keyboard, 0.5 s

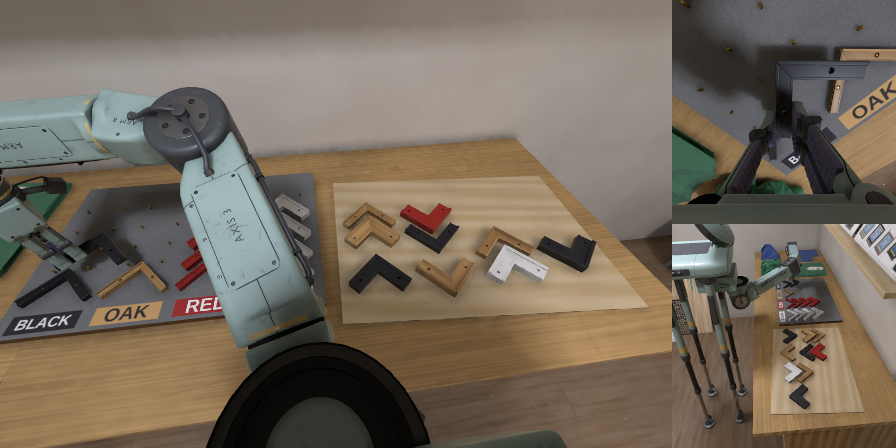R -531 435 292, 0 100 0, 79 0 -62, 18. Base. Head -8 50. Camera 526, 0 77 64, 100 0 0

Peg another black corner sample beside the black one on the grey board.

> x8 B 0 67 0.1
